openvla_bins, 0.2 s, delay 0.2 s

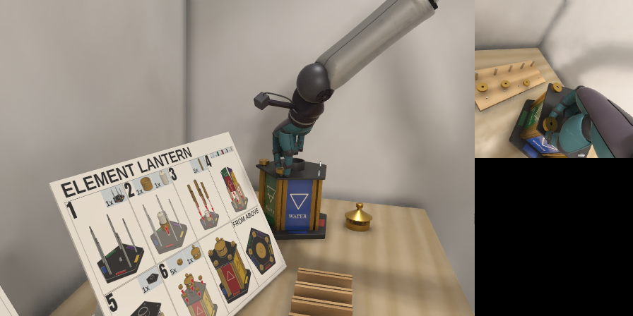R 104 25 1027, -3 96 26, -25 -26 93, 8, tips 11 31 124, 17 64 125, 6 45 69, -10 42 61, -22 40 55. Base. Camera 1255, 3 -96 -26

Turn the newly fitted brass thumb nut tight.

128 128 128 128 128 128 38 128 125 128 129 131 128 128 128 128 128 128 128 128 128 128 128 128 128
